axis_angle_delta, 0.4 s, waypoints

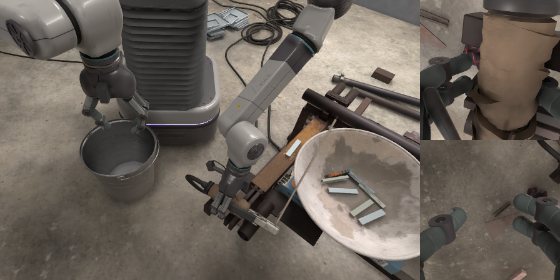R 675 -50 633, 0 0 -100, 0 100 0, 43, tips 0 -31 146, 12 29 146, -12 29 146. L 729 190 350, 22 -16 -96, -77 57 -27, 44, tips 0 37 146, 12 -24 147, -12 -24 147. Camera 1063 94 1047, -64 8 -76, 5 100 6

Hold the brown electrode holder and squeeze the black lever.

right rotation: 0.38 -0.86 0.34 0.1; gripper: 4.4; thumb: 0.0 0.0 0.0; index: 0.0 0.0 0.0; middle: 0.0 0.0 0.0
left gripper: 4.0; thumb: 0.0 0.0 0.0; index: 0.0 0.1 0.0; middle: 0.0 0.9 0.0
